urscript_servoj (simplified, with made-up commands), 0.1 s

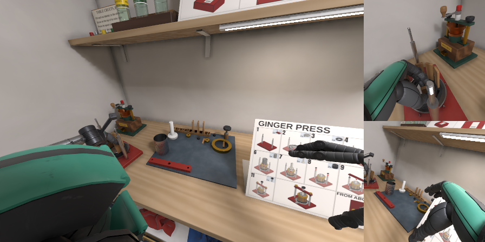R joints 69 65 -59 132 106 -30 0, 374 1 272, -4 64 -77, 49 68 54, 96, tips 15 -12 123, 21 106 124, 4 106 125, -13 107 122, -28 104 102. L joints 94 145 -103 125 32 -54 115, 186 686 119, 46 20 -87, 22 -97 -10, 16, tips 15 -32 125, 23 -62 125, 6 -62 126, -10 -40 64, -21 -39 58. Torso joints 275. Base. Head 46 26. Camera 106 66 505, 58 64 -49, 71 -70 -7
right: servoj([1.2060, 1.1349, -1.0370, 2.3020, 1.8576, -0.5312, 0.0074])
right: rq_move(0)
right: set_thumb([0.015, -0.012, 0.123])
right: set_index([0.021, 0.106, 0.124])
right: set_middle([0.004, 0.106, 0.125])
right: set_ring([-0.013, 0.107, 0.122])
right: set_little([-0.028, 0.104, 0.102])
left: servoj([1.6337, 2.5294, -1.8044, 2.1879, 0.5606, -0.9438, 2.0060])
left: rq_move(214)
left: set_thumb([0.015, -0.032, 0.125])
left: set_index([0.023, -0.062, 0.125])
left: set_middle([0.006, -0.062, 0.126])
left: set_ring([-0.010, -0.040, 0.064])
left: set_little([-0.021, -0.039, 0.058])
set_torso([0.275])
set_base([0.000, 0.000, 0.0000])
set_head([0.7990, 0.4518])

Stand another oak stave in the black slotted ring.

left: servoj([1.6196, 2.5354, -1.7671, 2.1963, 0.5960, -0.9538, 1.9878])
left: rq_move(209)
left: set_thumb([0.015, -0.031, 0.125])
left: set_middle([0.006, -0.063, 0.126])
left: set_ring([-0.010, -0.040, 0.066])
set_head([0.7967, 0.4503])
